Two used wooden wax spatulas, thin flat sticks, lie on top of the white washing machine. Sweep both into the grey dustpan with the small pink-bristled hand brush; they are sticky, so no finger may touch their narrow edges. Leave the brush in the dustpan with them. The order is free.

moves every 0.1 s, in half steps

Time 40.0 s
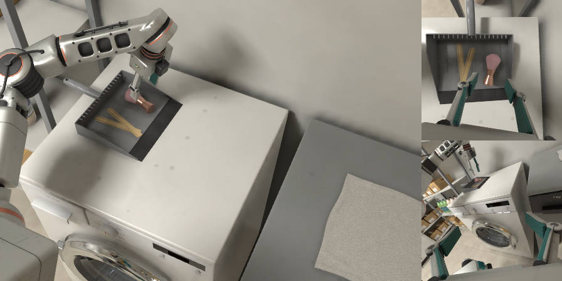C551 R493758313488531594597524504144e487787185 L461745491482596521564496577066e394698451

L516392490508504473500
L513406491508504475504
L512426494507502481500
L507450494504502486500
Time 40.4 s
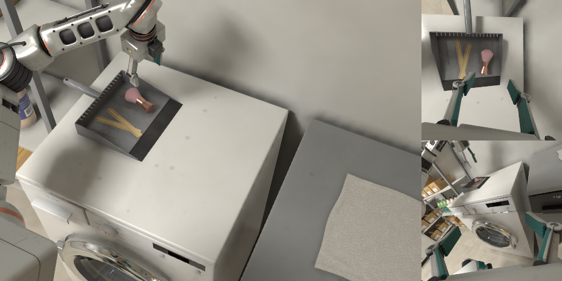C551 R492758313488531594597524504144e487787184 L463728489497597526564482575080e389692450

hold
L503492499
hold
hold
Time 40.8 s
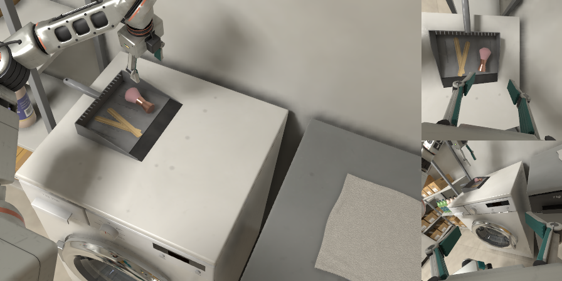C551 R492758313488531594597524504144e487787185 L464725489500596527564480574080e388692450

hold
hold
hold
hold
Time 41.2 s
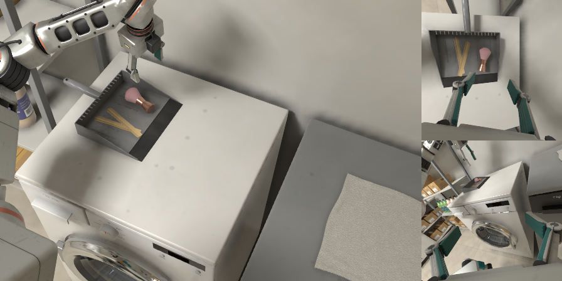C551 R492758313488531594597524504144e487787185 L464725489500596527564480574080e388692450

hold
hold
hold
hold
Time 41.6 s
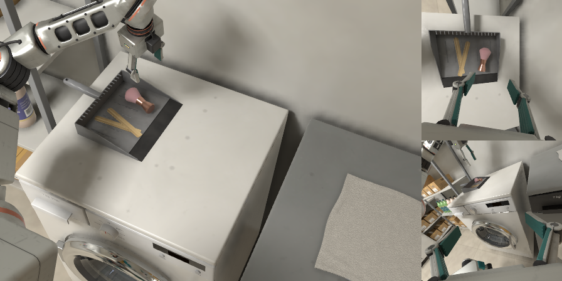C551 R492758313488531594597524504144e487787185 L464725489500596527564480574080e388692450

done
